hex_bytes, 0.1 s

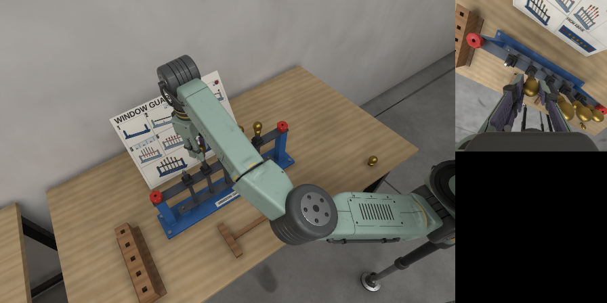R -132 580 452, 0 100 0, 48 0 88, 27. Base. Camera 874, -8 80 60, 100 9 0

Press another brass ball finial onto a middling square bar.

80280180B800800800FFF800800800
